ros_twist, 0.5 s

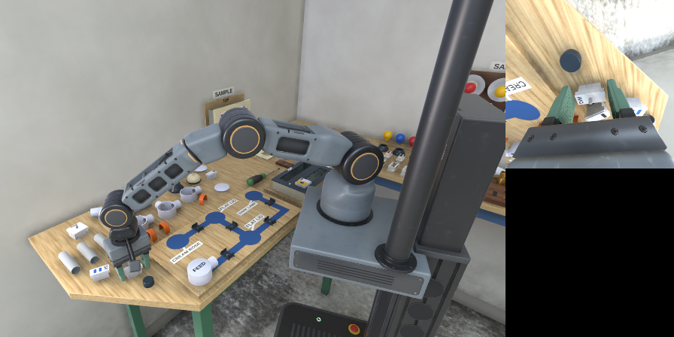R 574 302 33, 1 0 -100, 52 86 0, 54. Base. Camera 100 751 626, 27 -84 -46, -95 -30 0

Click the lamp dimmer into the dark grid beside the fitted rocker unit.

twist: {linear: {x: 0.000, y: 0.001, z: -0.001}, angular: {x: 0.00, y: 0.00, z: 0.01}}
gripper: {position: 0.032}
cmd_vel: {linear: {x: 0.000, y: 0.000}, angular: {z: 0.000}}
